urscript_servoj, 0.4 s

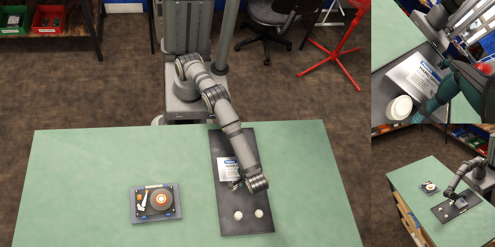R joints -17 60 7 51 8 107 -158, 452 178 31, -7 0 -100, -100 -1 7, 81, tips 13 -28 92, 18 107 92, 3 107 94. Torso joints 519. Base. Camera 899 -90 1190, -50 5 -87, 5 100 3
servoj([-0.3003, 1.0529, 0.1272, 0.8900, 0.1472, 1.8671, -2.7524])
rq_move(0)
set_thumb([0.013, -0.028, 0.092])
set_index([0.018, 0.107, 0.092])
set_middle([0.003, 0.107, 0.094])
set_torso([0.519])
set_base([0.000, 0.000, 0.0000])

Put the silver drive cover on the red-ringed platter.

servoj([-0.3242, 1.0749, 0.0772, 0.8945, 0.1786, 1.8409, -2.7764])
set_thumb([0.013, -0.029, 0.092])
set_middle([0.003, 0.107, 0.093])
set_torso([0.521])
